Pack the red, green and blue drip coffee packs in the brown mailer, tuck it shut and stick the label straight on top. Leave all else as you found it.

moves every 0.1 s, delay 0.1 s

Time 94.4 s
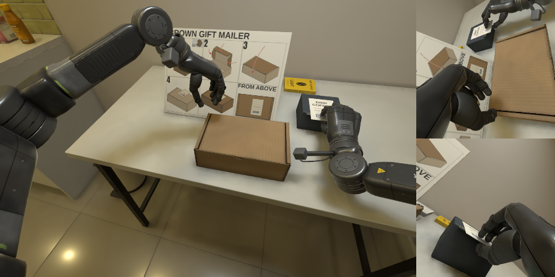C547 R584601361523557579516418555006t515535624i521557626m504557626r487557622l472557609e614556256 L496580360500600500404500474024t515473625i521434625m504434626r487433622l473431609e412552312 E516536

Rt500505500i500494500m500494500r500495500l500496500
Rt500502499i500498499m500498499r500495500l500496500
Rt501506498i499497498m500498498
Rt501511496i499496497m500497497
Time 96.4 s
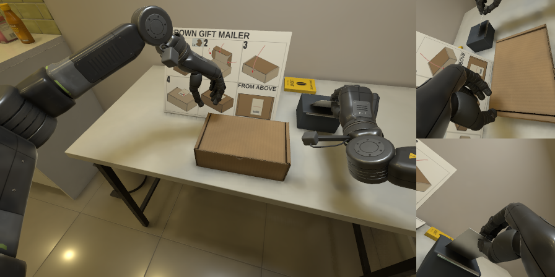C547 R582582356523557579516418555000t515541623i521553625m505553625r488549621l472551609e618547251 L496580360500600500404500474024t515473625i521434625m504434626r487433622l473431609e412552312 E516536

R465482486502500500500e490493512
R451492485503501499500e482499524
R442497485503501499500e473503533
R442499485504501499500t501506498e468504535
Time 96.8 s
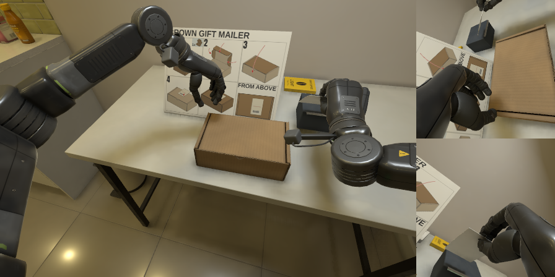C547 R568576351523555580516416553000t515541623i521553625m505553625r488549621l472551609e614543255 L496580360500600500404500474024t515473625i521434625m504434626r487433622l473431609e412552312 E516536

R441499484504500499500e465506535
R441498484504500499500e462507534
R442498484503500499500e457508533
R443498484503500499500e454508531
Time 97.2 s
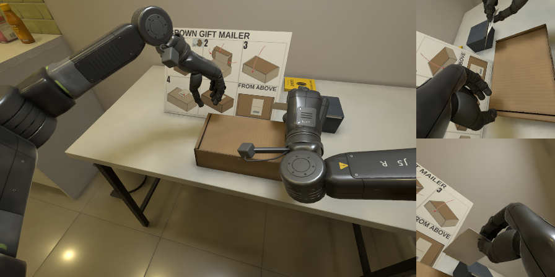C547 R542576345525550583515413548000t515541623i521553625m505553625r488549621l472551609e598545272 L496580360500600500404500474024t515473625i521434625m504434626r487433622l473431609e412552312 E516536

R446499485503500499500e454509527
R450498486503500499500e455509523
R460498488503500499500e462507517
R472499491e472506511
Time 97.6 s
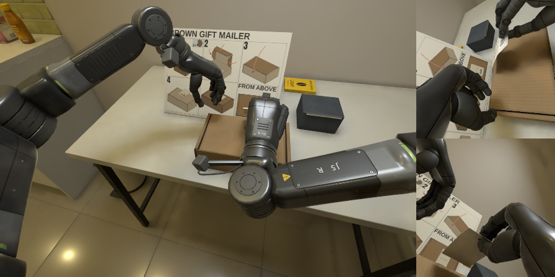C547 R523575340525547585513412545000t515541623i521553625m505553625r488549621l472551609e581548281 L496580360500600500404500474024t515473625i521434625m504434626r487433622l473431609e412552312 E516536

R486498495e486503505
R495498497501500500500e493501502
hold
hold
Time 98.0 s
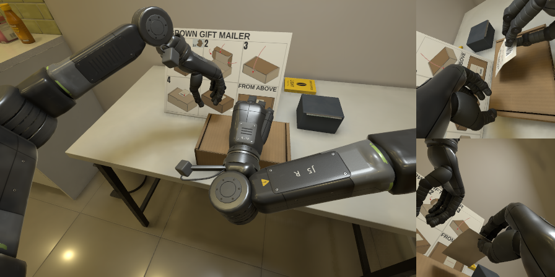C547 R519575339526546585513411544000t515541623i521553625m505553625r488549621l472551609e577549282 L496580360500600500404500474024t515473625i521434625m504434626r487433622l473431609e412552312 E516536

hold
hold
R501499499
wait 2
R501509499e502513500
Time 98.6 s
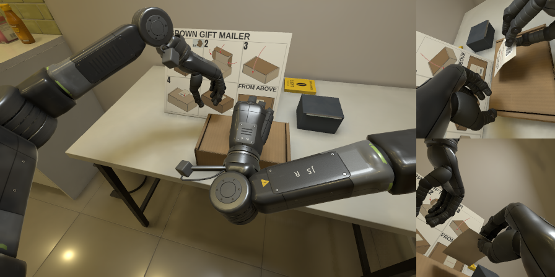C547 R519575339526545585513411543000t515541623i521553625m505553625r488549621l472551609e577549282 L496580360500600500404500474024t515473625i521434625m504434626r487433622l473431609e412552312 E516536

R501518499t500505499e503526500
R501524498e503534499
R500522496e503533498
R499520494e503532497
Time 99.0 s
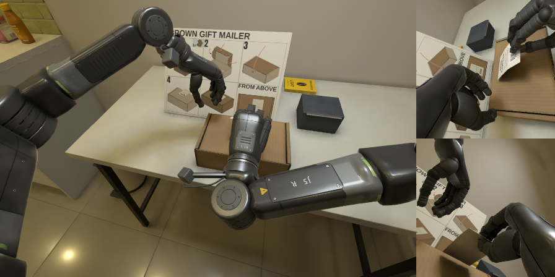C547 R519582339526546585513411544000t515541623i521553625m505553625r488549621l472551609e578557282 L496580360500600500404500473024t515473625i521434625m504434626r487433622l473431609e412552312 E516536

R499519492e502532496
R499518492e502531494
R499517492e502530493
R499515492e502528492
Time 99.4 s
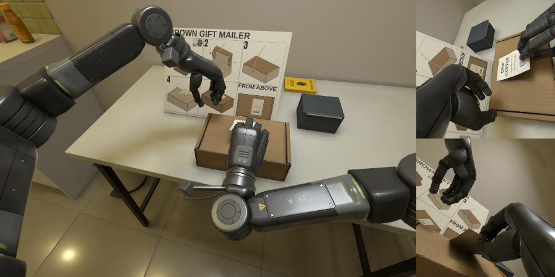C547 R518590337526546585513411544000t515541623i521553625m505553625r488549621l472551609e579569281 L496580360500600500404500474024t515473625i521434625m504434626r487433622l473431609e412552312 E516536

R499514493e502526492
R500509495e501517495
Re501508498
hold
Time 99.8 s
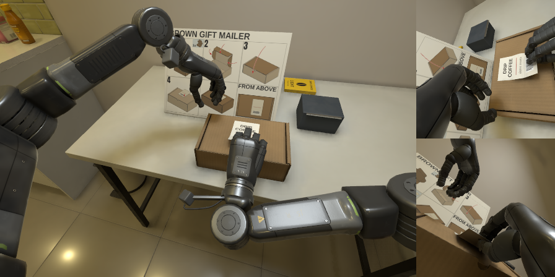C547 R518595335526545585513411544000t515541623i521553625m505553625r488549621l472551609e579579278 L496580360500600500404500474024t515473625i521434625m504434626r487433622l473431609e412552312 E516536

hold
hold
L510501497
L521505495e513499505
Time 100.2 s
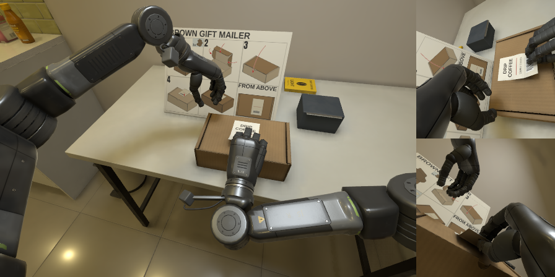C547 R518595335526545585513411543000t515541623i521553625m505553625r488549621l472551609e579579278 L497580360500600500404500473024t515473625i521434625m504434626r487433622l473431609e413552312 E516536

L533508493e521499508
L539509493e525500509
L542511492
L540512493
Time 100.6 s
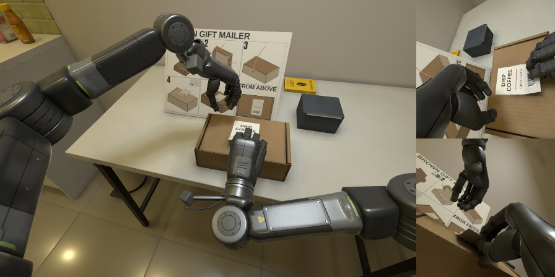C547 R518595335526545585513411544000t515541623i521553625m505553625r488549621l472551609e579579278 L511584357500600500404500474024t515473625i521434625m504434626r487433622l473431609e422552315 E516536

L533514492
L525517492
L518519493
L513519494
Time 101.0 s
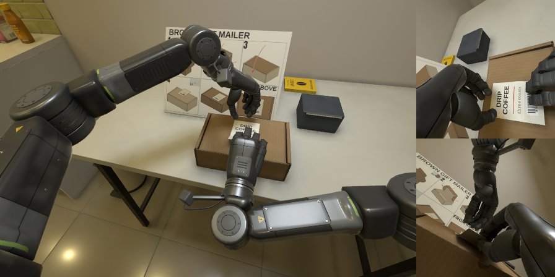C547 R518595335526545585513411543000t515541623i521553625m505553625r488549621l472551609e579579278 L521591355500600500404500473024t515473625i521434625m504434626r487433622l473431609e429555317 E516536

L507518496
L503515498
L500515499
L500513499e499504499
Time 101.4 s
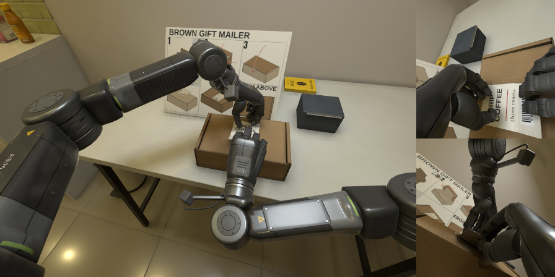C547 R518595335526545585513411543000t515541623i521553625m505553625r488549621l472551609e579579278 L523597354500600500404500473024t515473624i521434625m504434626r487433622l473431609e430558317 E516536

hold
Rm500498500 L499512499
R500499500t500502500i500499500m500499500e501504499 Lm500499500
R500498500t500499500i500501500m500501500r500501500l500501500e502507498 Li500499500
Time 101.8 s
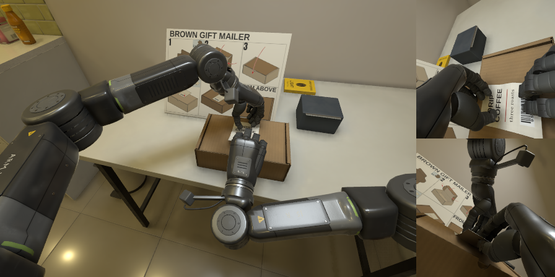C546 R518595335526545585513411543000t515541624i521552625m505553625r488549621l472551609e579579279 L523597355501600501404501473024t515474624i521434625m504434625r487433622l473431609e430558318 E516536

Ri500502500r500502500l500502500e502508497 Lt500498500
R501498499t500498500i500502500m500503500r500503500l500503500e502508496 Lm500499501
R500497498t500497500i500503500m500503500r500503500l500503500e502509496 Li500499501
R500498496t500494500i500506500m500506500r500507500l500506500e501510496
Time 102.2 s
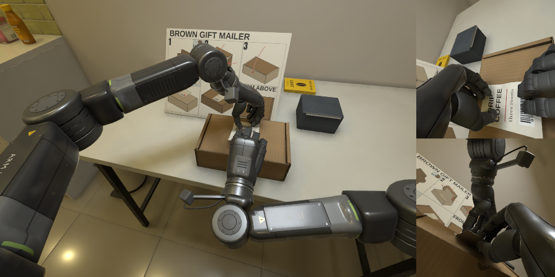C546 R518595335526545585513411543002t515538624i521555625m505556625r488551621l472554609e580583277 L523597355500600500404501473024t515474624i521434625m504434625r487433622l473431609e430558318 E516536

R499499495t500493500i500506500m500506500r500511500l500510500e501510496
R499498494t500493500r500509500e500509496 Li500498501m500498501
Rt499495500i500503501r500506501l500506500e500509496 Lt500497500
R498497494e500509496
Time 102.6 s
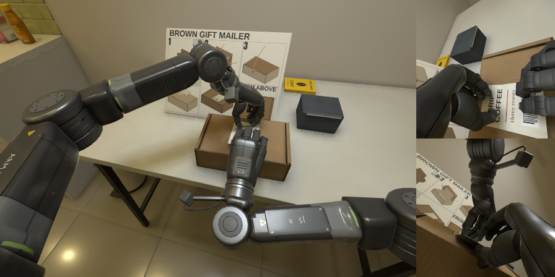C547 R518595334526545585513411543016t516530625i521561625m505561625r488561621l472563609e580585275 L523597355501600500404501474024t515474625i521435625m504435625r487433622l473431609e430558317 E516536

Re500510495 Li500497500m500497501
R498498495m499500500 Lt499496499
R499498495t499500499e500509495
R499499495t499501499e500510495 Li500497501
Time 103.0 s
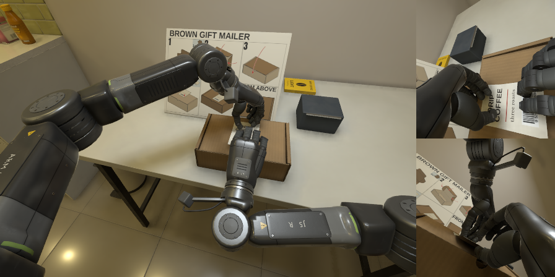C547 R518594334526545585513411543018t515529625i521562626m504562625r488563622l472564609e580590274 L523597355501600500404501474024t515473624i521434625m504434625r487433622l473431609e430558317 E516536

Rt499502499e500508496
R499498496 Lm500497502
Rt499502500 Lt499496500i499497501
hold
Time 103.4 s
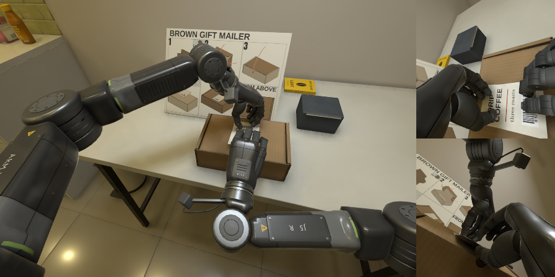C546 R517595333526545585513411543017t515530624i521562626m504562625r488563622l472564609e581592273 L523597355501600500404501473024t515473624i521434625m504434625r487433622l473431609e430558317 E516536

hold
Rt499501500 L500512499i500497501
Rt499501500
Re500505497
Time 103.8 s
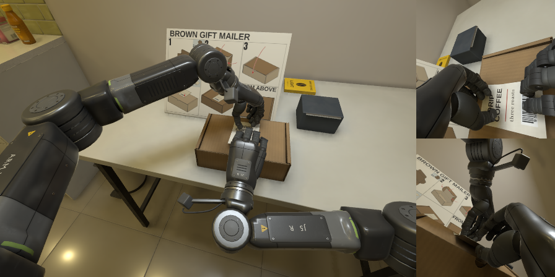C546 R517594333526545585513411543016t515531624i521562626m504562625r488563622l472564609e581592273 L523597355501600500404501473024t515473625i521434625m504434625r487433622l473431609e430558318 E516536

Rt500501500e500509495
R501500499t501500500
Re500509495
Re500510494
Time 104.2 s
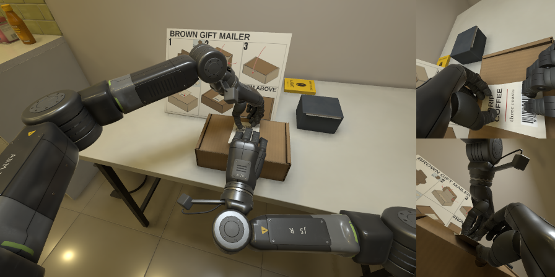C546 R517594333526545585513411543015t515532624i521562626m504562625r488563622l472564609e580595271 L523597355501600500404501473024t515473625i521434626m504434625r487433622l473431609e430558318 E516536

Lt499496499
hold
Li501497500
hold
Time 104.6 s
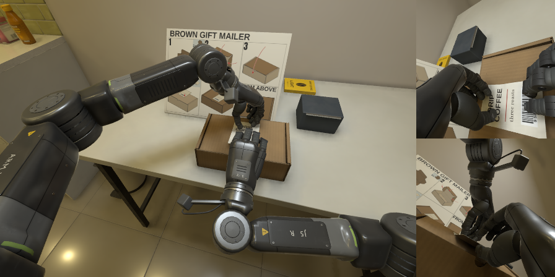C546 R517594333526545585513411543015t515532624i521562626m504562625r488563622l472564609e580597270 L523597355501600501404501473024t515473624i521434625m504434625r487433622l473431609e430558318 E516536

hold
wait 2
R501500501
hold
Li500499501
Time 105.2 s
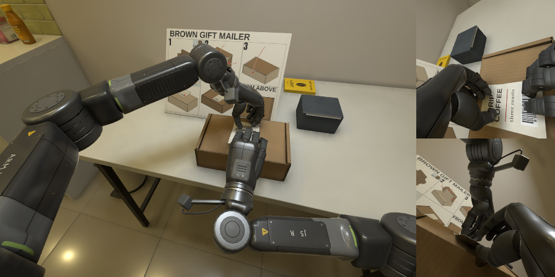C546 R517595333526545585513411543015t515532624i521562626m504562625r488563622l472564609e580596270 L523597355501600501404501473024t515473624i521433625m504434625r487433622l473431609e430558318 E516536

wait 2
R499498491e498510494
R496497482499499500500e496518489 Li499499501m500496502
R494498478498497500500e497522486
R493497480496494500500e501518486
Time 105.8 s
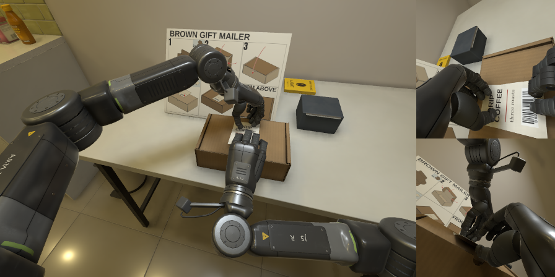C546 R516594330525546585513411544015t515532624i521562626m504562625r488563622l472564609e580600268 L524597355501600501404501473023t515473624i521434626m504434625r487433622l473431609e430558318 E516536

R492499481494490500500 Lt500498500
R491499481492487500500 Lt500499500i500497500m500495502
R490501482490486500500
R491502484490486501500 Lt501500500
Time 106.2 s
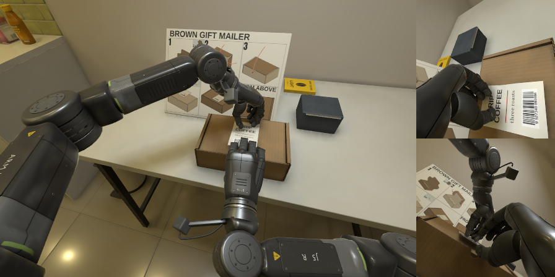C546 R512594321514553583506415553015t515532624i521562626m504562625r488563622l472564609e582604263 L524597355502600501404502473021t514470624i521434625m504434625r487433622l473431609e430558318 E516536

R494507489490485501500 Lt501501500
R498514495490485500500
R501520499490485500500e529490490 Lt501502500
R502521501490486501500e529488490 Lt501502501
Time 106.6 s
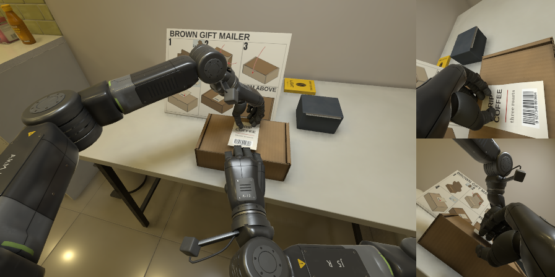C546 R509598317498565576495424564015t515532624i521562626m504562625r488563622l472564609e591602260 L524597355501600501404502474021t514471624i521434625m504434625r487433622l473431609e430558318 E516536

R503521502491487501500
R503518503493489501500 L498511498t501502501i501497501
R503515506495493500500 L497509495t502503501m500495502
R503512508 L496507490
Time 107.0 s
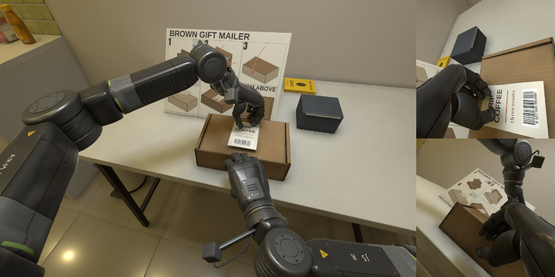C546 R509606318485572568484431570015t515532624i521562626m504562625r488563622l472564609e599599256 L523597355501600501404501473021t514470624i521434625m504434625r487433622l473431609e429558318 E516536

R501507506 L496507484t502504501m500495502
R500503502 L495507479t501504501
L495507478m500498502
L494507479i500502500
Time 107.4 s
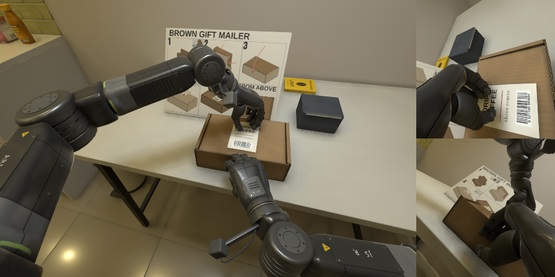C547 R509609319484573566483432571015t515532624i521562626m504562625r488562622l472564609e599599255 L522597350501600501404501473025t514471624i522431626m504430626r487433622l473431609e425558316 E516536

L494508480t503504501m501500501
Rr499500500 L494508480m501501501
L494507480m501502501
L494507479
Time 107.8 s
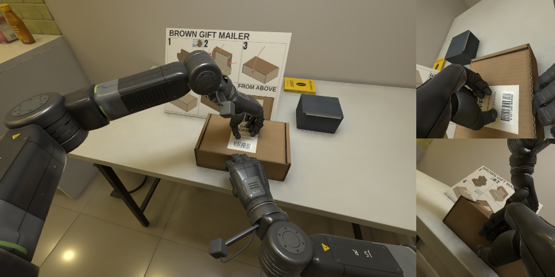C547 R509609319484573566483432571015t515532624i521562626m504562625r488562622l472564609e599599255 L520597343501600501404502473027t516474625i522433626m504431626r487433622l473431609e422558316 E516536

L494507480m500501501
L494506480t500501500m500501501e491498497
L495501483
L496494488t500502500i499498500m500498501r500498500l500498500
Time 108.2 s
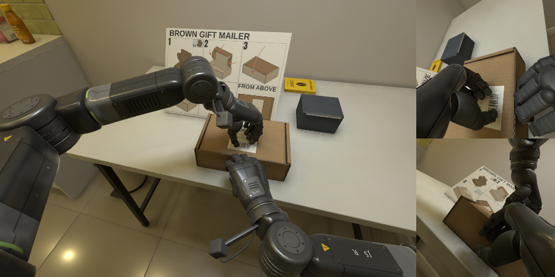C547 R509609319485573566483432571015t515532624i521562626m504562625r487562622l472564609e599599255 L519597337501600501404501473026t516474625i522433626m504433626r487433622l473431609e419558315 E516536

L497483493499499501500i499497499m500496500r500497500
R500498498 L494475496500498500500t499501499l500498500
R499490492 L482478496500493500500i500499500m500499499
R499481485t500497500i500503499m500503500r500503500l501503500e501493505 L469485495500487500500
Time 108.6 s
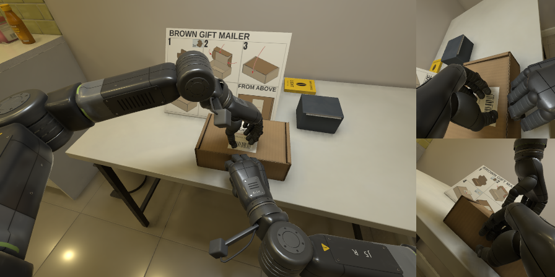C547 R509609319485573566483432571015t515532624i521562626m504562625r487562622l472564609e599599255 L517593334500600500404500472030t516476625i521431625m504431626r487431622l473429609e417555314 E516536

R506471484498500500500t500493500i500507499m500508500r501507500l501508500 L458490494500483500500
R517467488495501499500t500493500i500507500l500507500 L454491494500481500500
R531464494491503498500 L453492494499480501500
R542464498488504498500r500502500e529460497 L453492494499480501500
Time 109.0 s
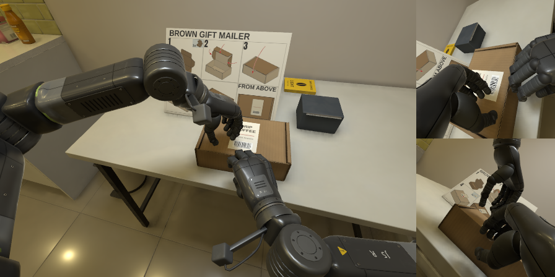C547 R512600314485575564483434573026t515526624i521567625m504568625r488568622l473570609e601594256 L503588332501600501411501454030t515476624i521431626m504431626r487431622l473429609e405553308 E516536

R550470502486505498500e535456488 L454493493500481500500e464494474
R555477506485505497500e536457479 L453492493500481500500
R557486508485505497500e534464471 L456492493500481500500
R557491508487505498500e531470466 L460493494499483501500
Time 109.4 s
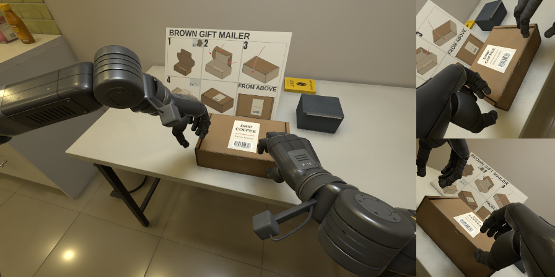C547 R533588315492587549487451586030t515524624i521569625m504570625r488570622l472572609e617575249 L482585330501600500429501429030t515476624i521431626m504431626r487431622l473429609e387550295 E516536

R555492504489504499500 L469495496499487501500
R551490501491503499500 L478495497500490501500
R541489498494502499500 L488497498
R529490497496501499500
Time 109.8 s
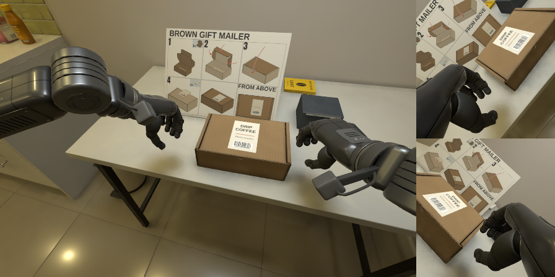C547 R552585316495593537490463592030t515524624i521569625m504570625r488570622l472572609e625568238 L471583329500600500442500419030t515476624i521431626m504431626r487431622l473429609e381550289 E516536

R516494497 L499499499
hold
hold
L500499499
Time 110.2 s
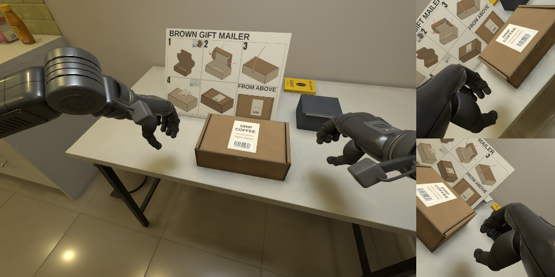C547 R560583315496594534491466594030t515524624i521569625m504570625r488570622l472572609e627565232 L470583329500600500443500418030t515476624i521431626m504431626r487431622l473429609e381550289 E516536

hold
hold
hold
R499499499
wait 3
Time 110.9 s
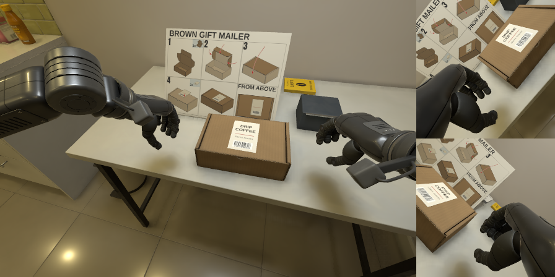C547 R559583315496594534491466594030t515524624i521569625m504570625r488570622l472572609e627565233 L470583329500600500443500418030t515476624i521431626m504431626r487431622l473429609e381550289 E516536

hold
hold
hold
hold
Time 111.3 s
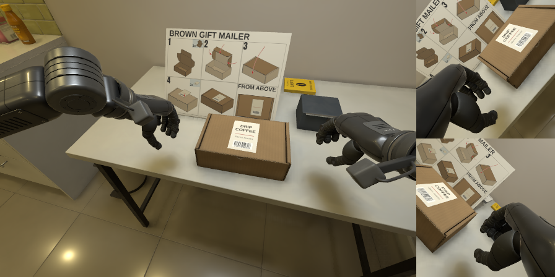C547 R559583315496594534491466594030t515524624i521569625m504570625r488570622l472572609e627565233 L470583329500600500443500418030t515476624i521431626m504431626r487431622l473429609e381550289 E516536

hold
hold
hold
hold
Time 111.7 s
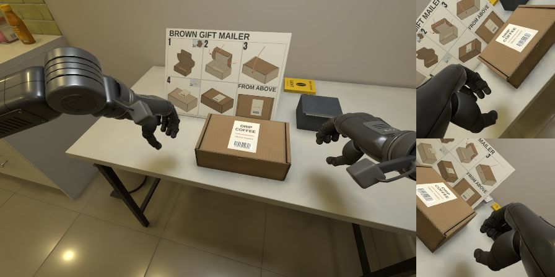C547 R559583315496594534491466594030t515524624i521569625m504570625r488570622l472572609e627565233 L470583329500600500443500418030t515476624i521431626m504431626r487431622l473429609e381550289 E516536

done
